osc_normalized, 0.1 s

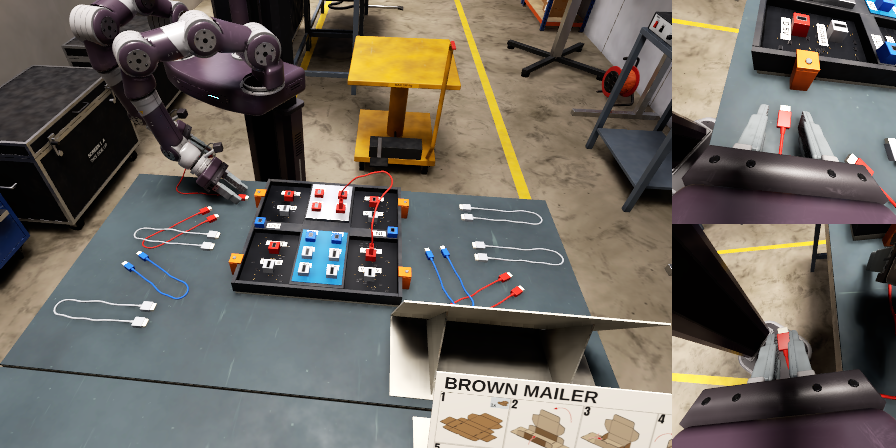R 179 2 43, -48 55 -69, 75 66 1, 17. L 248 226 19, -32 70 -64, 91 42 0, 44. Base. Camera 874 1051 837, -58 -43 -69, -59 81 0

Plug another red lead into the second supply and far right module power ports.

[0.000, 0.000, 0.000, 0.000, 0.000, 0.000, 1.00, 0.000, 0.000, 0.000, 0.008, -0.011, 0.000, 0.92, 0.000, 0.000, 0.000]
